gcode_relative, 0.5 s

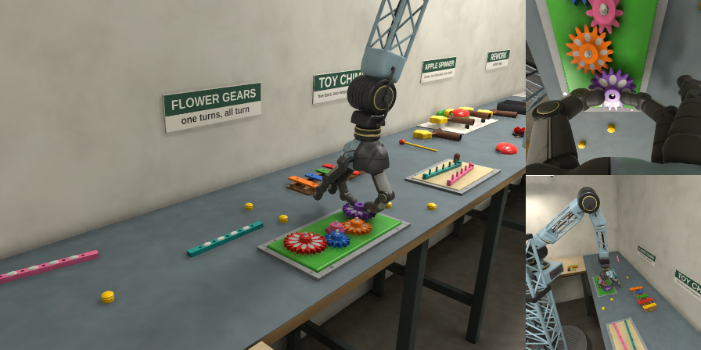R 344 -401 41, 2 -3 -100, 52 -85 3, 23, tips 0 -26 158, 30 110 167, 0 20 160, -30 111 167. Base. Camera 765 534 478, -18 -93 -33, -98 19 0

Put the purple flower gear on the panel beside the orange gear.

G91 G1 X0.8 Y0.0 Z-11.7 A0.0 B0.0 C0.0 S7.9
